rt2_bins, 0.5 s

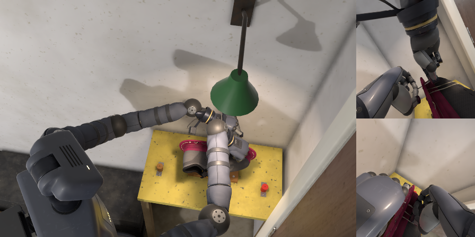R 659 22 224, -2 14 -99, 77 -63 -11, 0, tips 18 39 106, 20 50 108, 7 44 68, -10 42 60, -22 40 55. L 696 62 226, 28 -50 -82, -62 56 -55, 0, tips 17 -39 106, 19 -51 108, 7 -45 63, -10 -43 56, -22 -42 51. Base. Camera 119 -448 1487, 28 47 -83, 87 -50 1

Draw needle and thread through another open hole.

0 128 128 129 128 128 128 255 129 131 126 128 126 126 128 129 127 128 128 127 128 128 128 128 128 128 128 128 128 255 128 128 128 128 128 128 128 128 128 128 128 128 128 128 128 128 128 128
